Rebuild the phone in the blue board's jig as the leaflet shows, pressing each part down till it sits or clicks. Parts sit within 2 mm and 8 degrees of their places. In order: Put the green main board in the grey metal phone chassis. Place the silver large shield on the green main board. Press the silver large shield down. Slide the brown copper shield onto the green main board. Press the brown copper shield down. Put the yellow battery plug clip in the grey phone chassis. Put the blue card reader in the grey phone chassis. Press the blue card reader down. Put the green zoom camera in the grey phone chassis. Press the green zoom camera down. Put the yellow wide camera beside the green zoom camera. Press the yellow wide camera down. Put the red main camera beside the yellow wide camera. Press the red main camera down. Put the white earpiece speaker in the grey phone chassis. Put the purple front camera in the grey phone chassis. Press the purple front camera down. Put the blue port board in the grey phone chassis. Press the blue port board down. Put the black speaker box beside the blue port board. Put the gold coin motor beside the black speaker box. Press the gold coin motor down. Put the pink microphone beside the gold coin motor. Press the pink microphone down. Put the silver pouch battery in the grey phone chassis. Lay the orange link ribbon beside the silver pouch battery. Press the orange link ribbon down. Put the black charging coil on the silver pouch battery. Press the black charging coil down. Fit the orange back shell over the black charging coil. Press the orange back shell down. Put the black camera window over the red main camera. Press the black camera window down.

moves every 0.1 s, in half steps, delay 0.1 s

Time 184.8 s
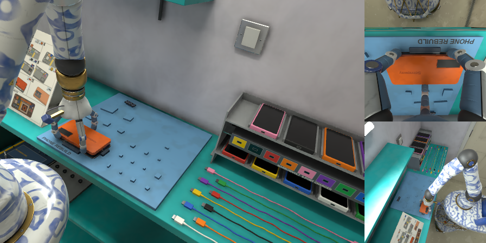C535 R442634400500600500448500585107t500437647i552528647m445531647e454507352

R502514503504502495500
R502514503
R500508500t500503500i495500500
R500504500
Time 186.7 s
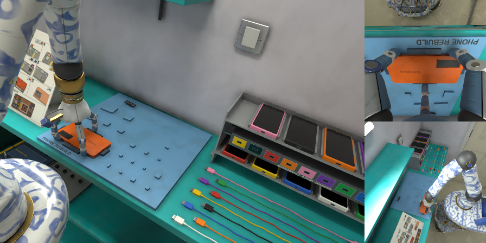C535 R441637401502600502449499586114t500434647i555530647m442532647e452508354

R500480500498500504500i502503500
R500476500496500505500
hold
hold
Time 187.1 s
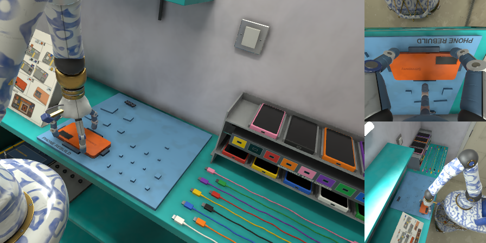C535 R441634401500600500449500586115t500434647i557532647m443532647e453507351

hold
R501500502t500506500i497499500m504498500
R502500503t500512500i492496500m509495500
Rt500512500i491495500m510495500
Ri491495500m510495500
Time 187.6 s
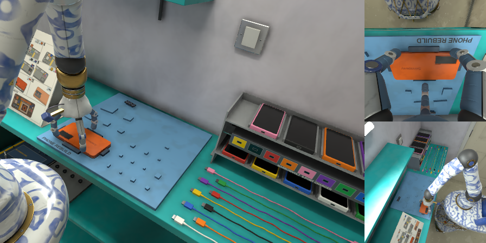C535 R441634401500600500449500586103t500442647i552530647m448530647e454507352

R501500502t500504500i491495500m510495500
R502500503t500503500i491495499m510494499
R504500502t500505500i491495498m510494496
R504498502t500507500i490494493m510494491
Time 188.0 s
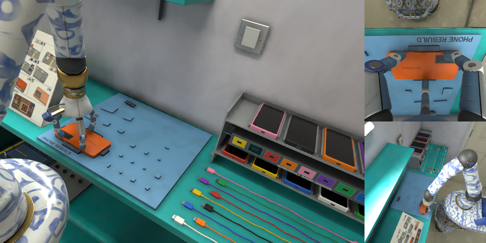C535 R442634401500600500449500586081t500448647i542524647m460523646e454507352

R502498503t500509498i490494490m511494487
R502500503t500511493i489494488m510494490
R502500503t500512489i490494492m509494494
R502500503t500512488i492495495m503498498
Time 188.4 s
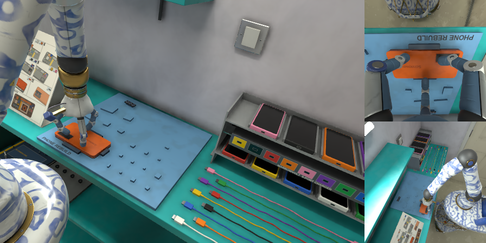C535 R442634402500600500449500586053t500460643i528516635m473516634e454508352

Rt500510492i498499498m503498499
R502500503t500507496i497498499m503499499
Rt500505499i498499500
R502498503t500501502i496498499m503498499
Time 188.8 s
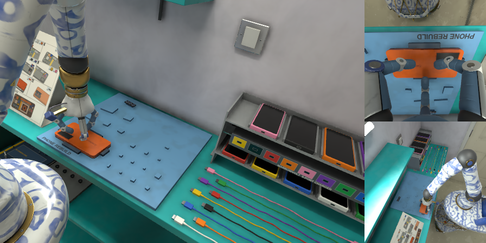C535 R443634403500600500449500586038t500472633i523513632m477513632e455508353

R502498503t500504499i486492492m513492492
R504500502t500497499i500500501m500500501
R504500502t500503498i502501501m499501501
R502500503t500501500i507504504m494504504
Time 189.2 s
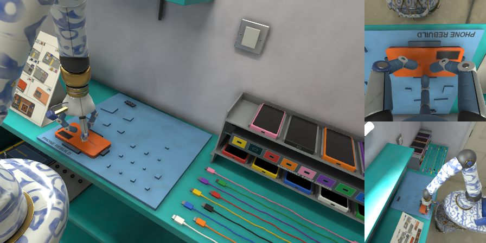C535 R443634403500600500449500586027t500473632i516509630m483509630e455508353

R502500503
Rm498501501
R501500502
R501502502
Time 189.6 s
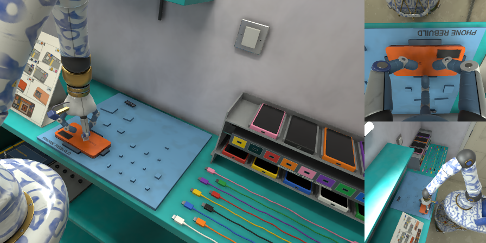C535 R444634404500600500449500586033t500475632i521512633m479512632e455508353

R500512500
R500522500
R500524500
R500522500
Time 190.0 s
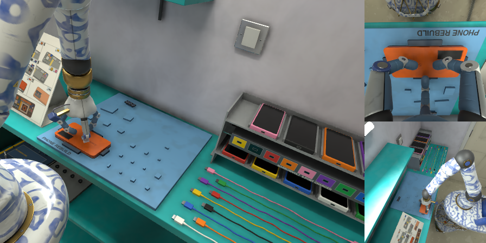C535 R444637404500600500449500586033t500475632i522512633m479512633e456510356

R499524498
R500526500
R500524500
R500522500500500500500
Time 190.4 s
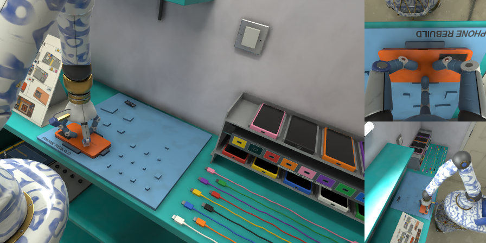C535 R444640404500600500449500586033t500475631i521512631m479512631e456511358

hold
Rt500504500i495498499m505497499
R500516500t500506499i493496497m508496497
R500500500t500504500i495498499m505497499
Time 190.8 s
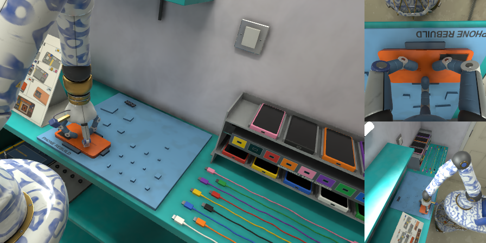C535 R444640404500600500449500586027t500477629i518511629m482511629e456511358

R501484504t500498502i502501502m498501502
R506478516500498500500t500493503i507504504m492504504
R516482530500494500500i507504503
R530490559500486500500i505503502m495503502
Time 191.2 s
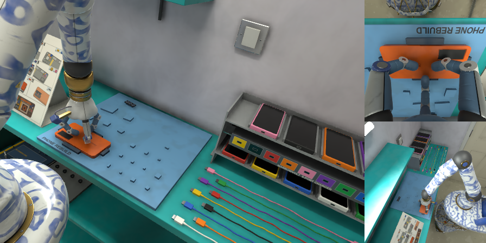C535 R445637407500600500447500585034t500474632i521512632m478512632e457511357

R541492586500482500500t500499501
R548494600500480500500
R551498605502478499500
R552500607502478499500e538564546
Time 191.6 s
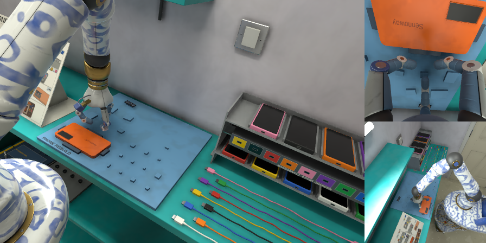C535 R455636426500600499435500576039t500473633i524514632m476514632e465521365

R552500607502478499500
R552502607502478499500
R551502608502478499500
R550504606503478498500
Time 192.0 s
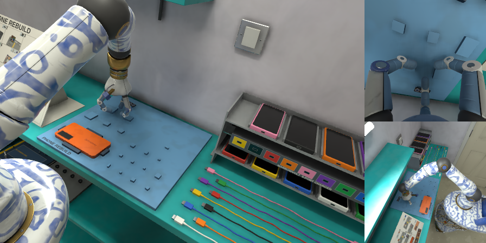C535 R466636449499600499424501565039t500473633i524514632m476514632e470537377

R547506599503480498500
R535508573502486499500
R521510546502490499500
R510506522
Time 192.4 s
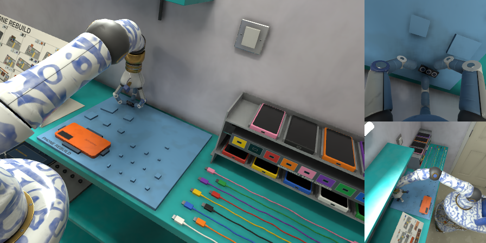C535 R474638464499600499417500556039t500473633i524514632m476514632e467553387

hold
hold
hold
R500508500t500505500i496497500m504498500
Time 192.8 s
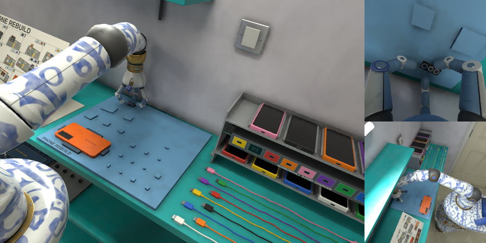C535 R474638465500600499417500555039t500473633i524514632m476514632e467554387

R498514501
R498516501m504498500
R500510500t500502498i497498498m504498498
Rt500509495i488494493m512493493
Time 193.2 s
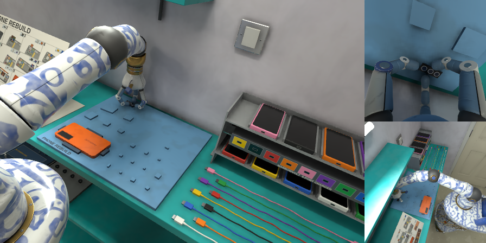C535 R474641465500600499417501555029t500478632i520511632m480512632e467555388

R500502500t500500499i497499499m502498499
Rt500505497i491495495m509495495
R500500500t500496503i503503503m498503503
Rt500496503i503504503m497504503
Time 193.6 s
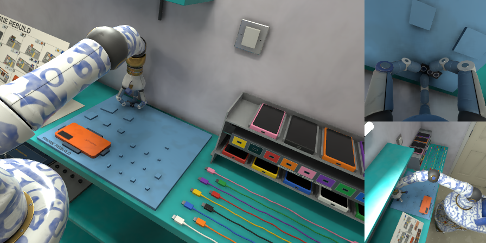C535 R474642465500600500417501555020t500482630i517508630m483508630e467555388

Rt500499503i502504503m498504503
Rt500504501i501501501m499501501
hold
Rt500505500
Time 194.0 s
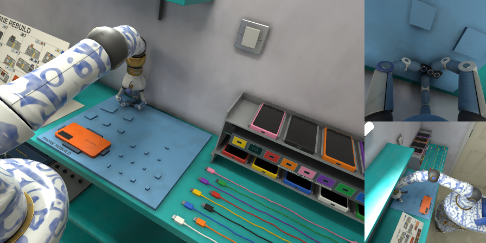C535 R474642465500600500417501555025t500483632i519511633m481511633e467555388

Rt500504500
Rt500504500
Rt500503500
Rt500503500
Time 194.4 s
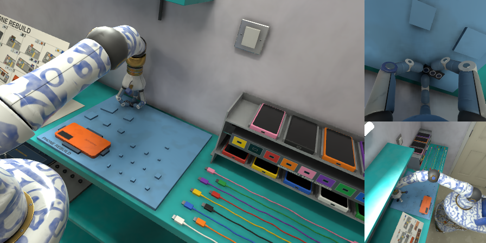C535 R474642465500600500417500555021t500487632i519511633m481511633e467555388

Rt500503500
Rt500504500
Rt500504500
Rt500500499i498499499m502499499
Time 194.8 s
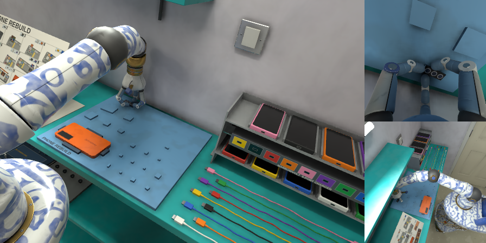C535 R474642465500600500417501556019t500491633i519511633m481511633e467555388

Rt500500498i496498498m504498498
hold
Rt500502499i497498499m503498499
hold
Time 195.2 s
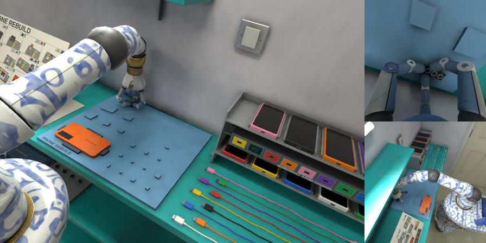C535 R474642465500600500417500555015t500490632i516509632m484509632e467555388

hold
hold
R500498500
R500490500
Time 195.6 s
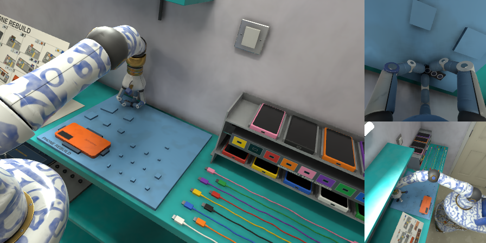C535 R474641465500600500417500555014t500490632i516509632m484509632e467555388

R499480498t500502499
R492480488
R482486473i498499499m502499499
R467490450500498500500
